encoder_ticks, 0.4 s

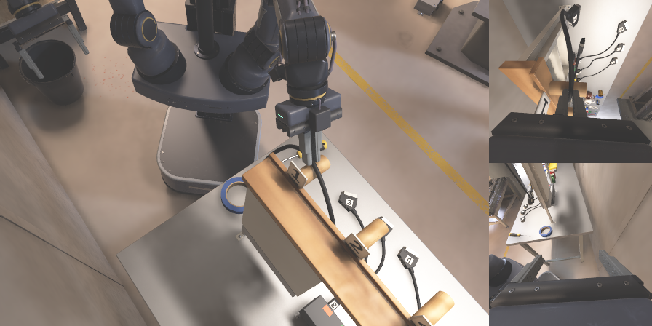R joints 14 -26 -12 108 27 75 106, 322 -287 1175, 55 56 -62, 67 -74 -7, 110. L joints -41 24 -49 45 -13 85 26, 552 306 1298, 50 24 -83, -54 84 -9, 8. Torso joints 471. Base. Camera 893 185 1989, -41 0 -91, -12 99 5
2209,1754,1917,3273,2360,2898,3254,110,1580,2319,1488,2560,1902,3014,2344,8,471,0,0,2048

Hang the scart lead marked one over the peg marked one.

2209,1755,1917,3273,2360,2898,3254,110,1582,2320,1488,2560,1903,3014,2344,28,471,0,0,2048
